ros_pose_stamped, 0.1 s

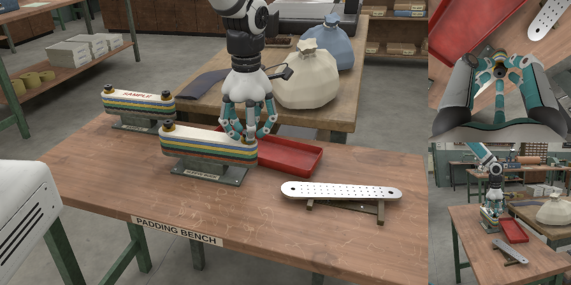R 546 -311 935, 0 0 -100, -92 40 0, 38, tips 0 -27 147, 25 -8 146, 16 21 146, -16 22 147, -25 -9 146. Base. Camera -136 -369 1333, 83 17 -53, 16 -99 -6
pose: {position: {x: 0.5463, y: -0.3108, z: 0.9350}, orientation: {x: 0.548, y: -0.836, z: 0.001, w: 0.001}}
gripper: {position: 0.0376}
thumb: {thumb_x: 0.0000, thumb_y: -0.0270, thumb_z: 0.1466}
index: {index_x: 0.0255, index_y: -0.0081, index_z: 0.1462}
middle: {middle_x: 0.0157, middle_y: 0.0215, middle_z: 0.1462}
ring: {ring_x: -0.0155, ring_y: 0.0219, ring_z: 0.1466}
little: {little_x: -0.0253, little_y: -0.0086, little_z: 0.1462}
base: {forward: 0.0000, left: 0.0000, turn_left: 0.000}

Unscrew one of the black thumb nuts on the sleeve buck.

pose: {position: {x: 0.5459, y: -0.3109, z: 0.9350}, orientation: {x: 0.552, y: -0.834, z: 0.000, w: 0.001}}
gripper: {position: 0.0275}
thumb: {thumb_x: 0.0000, thumb_y: -0.0200, thumb_z: 0.1466}
index: {index_x: 0.0205, index_y: -0.0061, index_z: 0.1462}
middle: {middle_x: 0.0127, middle_y: 0.0165, middle_z: 0.1462}
ring: {ring_x: -0.0115, ring_y: 0.0159, ring_z: 0.1467}
little: {little_x: -0.0203, little_y: -0.0066, little_z: 0.1462}
base: {forward: -0.0002, left: 0.0001, turn_left: 0.000}
